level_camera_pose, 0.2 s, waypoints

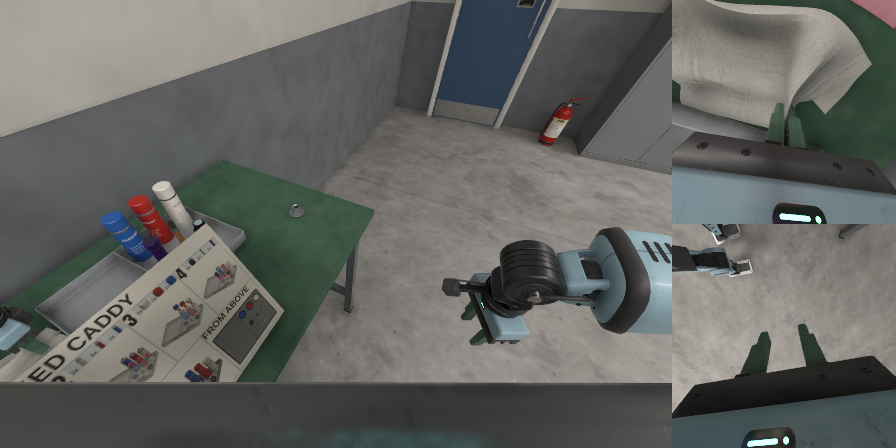R 279 518 207, 0 100 1, -1 -1 100, 39. L -689 618 202, 0 100 -1, -96 0 27, 3. Base. Head 0 46. Camera 640, 0 72 70, 100 0 0
R570629302500600501499499600039 L328655300500600499404500527003 B500500500 E500500

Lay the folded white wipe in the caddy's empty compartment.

R570630302 L328649298500600499404500527000 E499500
